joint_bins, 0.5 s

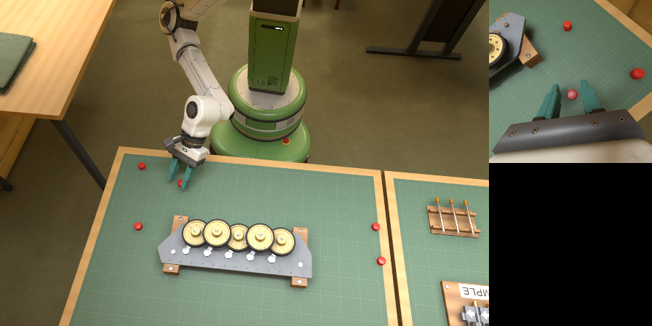R joints -76 -48 45 121 -4 -67 -109, 721 -162 36, 57 -24 -79, -38 -92 0, 39. Torso joints 572. Base. Camera 1162 107 949, -50 -9 -86, -20 98 1

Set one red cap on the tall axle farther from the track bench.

128 130 126 121 125 133 130 1 128 128 128 128
